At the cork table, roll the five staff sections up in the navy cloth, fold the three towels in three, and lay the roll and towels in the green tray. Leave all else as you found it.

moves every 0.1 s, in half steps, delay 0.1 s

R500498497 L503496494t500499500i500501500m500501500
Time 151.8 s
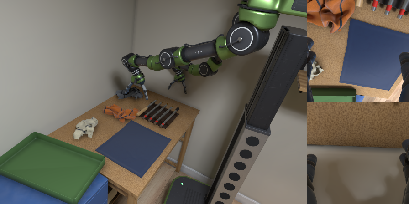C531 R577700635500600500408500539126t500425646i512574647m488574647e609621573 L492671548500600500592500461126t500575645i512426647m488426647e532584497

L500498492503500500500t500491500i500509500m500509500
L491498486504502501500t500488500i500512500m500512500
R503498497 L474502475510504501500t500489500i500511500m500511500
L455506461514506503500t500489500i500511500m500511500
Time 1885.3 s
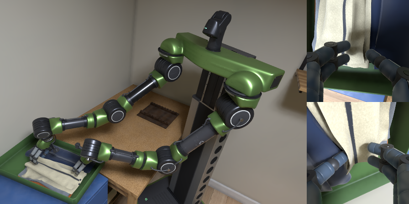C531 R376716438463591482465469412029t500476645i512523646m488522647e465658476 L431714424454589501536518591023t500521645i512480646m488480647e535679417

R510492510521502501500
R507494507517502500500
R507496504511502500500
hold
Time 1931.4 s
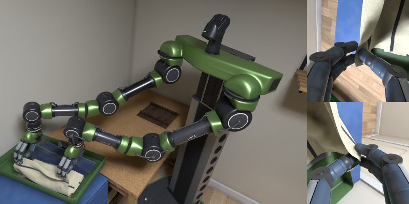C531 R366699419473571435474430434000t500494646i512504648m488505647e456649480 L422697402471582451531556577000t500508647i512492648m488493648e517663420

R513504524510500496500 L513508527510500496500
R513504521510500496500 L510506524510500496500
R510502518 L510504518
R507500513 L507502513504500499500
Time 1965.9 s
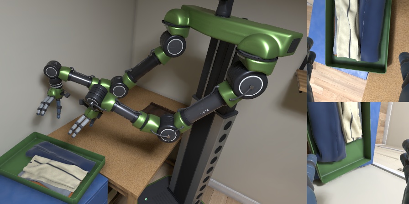C531 R384669471490575435477434428126t500425646i512574647m488574647e469639507 L432667446454588488535531588126t500575646i512426647m488426647e533642430

R520502517493498501500 L526496523
R518502515493498501500 L523496520
R516502513493498501500 L521496518
R513502507 L517496514
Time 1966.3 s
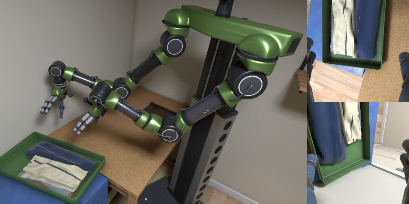C531 R386670474490572432478431431126t500425646i512574647m488574647e471641509 L435667450454588487535531588126t500575646i512426647m488426647e535643431

R509500506 L513496510
hold
hold
hold
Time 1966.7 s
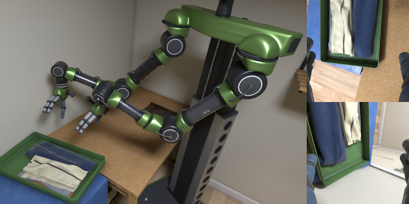C531 R387670475490571430479430432126t500425646i512574647m488574647e472642510 L437666452454588487535531588126t500575646i512426647m488426647e536644432

hold
hold
hold
R503498500
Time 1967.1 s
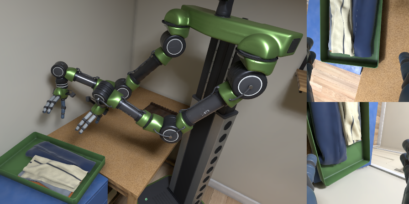C531 R387670475490571430479430432126t500425646i512574647m488574647e472642510 L437666452454588487535531588126t500575646i512426647m488426647e536644432

hold
hold
hold
hold
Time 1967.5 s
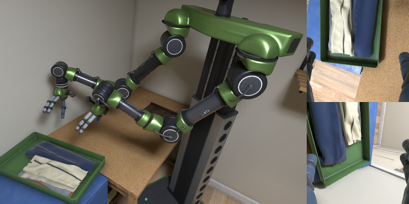C531 R387670475490571430479430432126t500425646i512574647m488574647e472642510 L437666452454588487535531588126t500575646i512426647m488426647e536644432

done
